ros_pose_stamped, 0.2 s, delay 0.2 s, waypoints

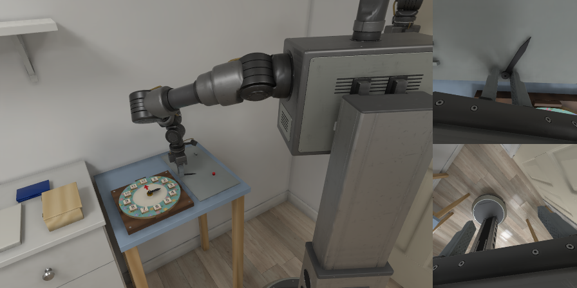R 454 -358 487, 0 0 -100, 0 -100 0, 110. L 391 542 20, 0 0 -100, -94 -35 0, 22. Camera -621 376 755, 86 -1 -50, -3 -100 -4
right_pose: {position: {x: 0.4535, y: -0.3578, z: 0.4871}, orientation: {x: 1.000, y: 0.000, z: 0.000, w: 0.000}}
right_gripper: {position: 0.1100}
left_pose: {position: {x: 0.3914, y: 0.5418, z: 0.0198}, orientation: {x: 0.820, y: -0.572, z: 0.001, w: 0.001}}
left_gripper: {position: 0.0215}

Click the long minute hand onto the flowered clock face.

right_pose: {position: {x: 0.4536, y: -0.3576, z: 0.4868}, orientation: {x: 1.000, y: 0.001, z: 0.000, w: 0.000}}
left_pose: {position: {x: 0.3917, y: 0.5416, z: 0.0258}, orientation: {x: 0.823, y: -0.569, z: 0.002, w: 0.001}}
left_gripper: {position: 0.0000}
